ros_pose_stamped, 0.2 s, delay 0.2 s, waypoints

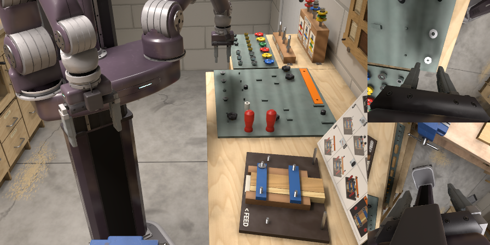R 319 -138 1162, 0 0 -100, 0 -100 0, 94. L -228 630 944, -1 1 -100, -56 -83 0, 43. Base. Camera 1030 -325 1630, -73 43 -54, 53 85 -4
right_pose: {position: {x: 0.3192, y: -0.1381, z: 1.1623}, orientation: {x: 1.000, y: 0.000, z: 0.000, w: 0.001}}
right_gripper: {position: 0.0940}
left_pose: {position: {x: -0.2284, y: 0.6296, z: 0.9444}, orientation: {x: -0.955, y: 0.295, z: 0.006, w: 0.001}}
left_gripper: {position: 0.0427}
base: {forward: 0.0000, left: 0.0000, turn_left: 0.000}

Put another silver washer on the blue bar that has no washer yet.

right_pose: {position: {x: 0.3191, y: -0.1380, z: 1.1623}, orientation: {x: 1.000, y: 0.000, z: 0.000, w: 0.000}}
left_pose: {position: {x: -0.2254, y: 0.6305, z: 0.9219}, orientation: {x: -0.957, y: 0.291, z: 0.005, w: 0.003}}
base: {forward: 0.0003, left: -0.0002, turn_left: -0.001}
